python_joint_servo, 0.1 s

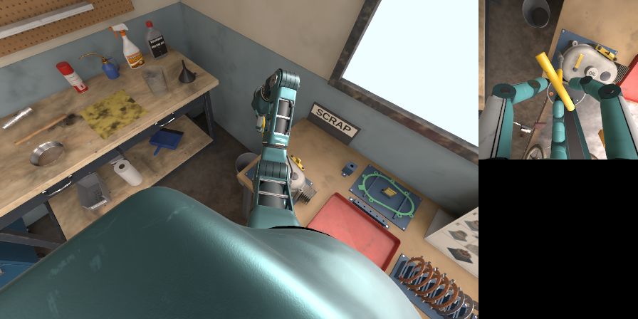R joints -36 44 79 24 -92 143, 508 353 314, 4 -4 -100, -18 -98 3, 38, tips 0 -28 153, 24 14 153, -24 14 153. Torso joints 841. Base. Camera 78 49 900, 36 37 -86, 72 -69 0
arm.servo_j([-0.625, 0.766, 1.384, 0.413, -1.605, 2.489])
arm.gripper.move(0.038)
arm.move_thumb(0.000, -0.028, 0.153)
arm.move_index(0.024, 0.014, 0.153)
arm.move_middle(-0.024, 0.014, 0.153)
torso.move(0.841)
base.move(0.000, 0.000, 0.000)

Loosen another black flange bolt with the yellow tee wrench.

arm.servo_j([-0.661, 0.728, 1.378, 0.323, -1.540, 2.516])
arm.move_index(0.025, 0.014, 0.153)
arm.move_middle(-0.024, 0.013, 0.153)
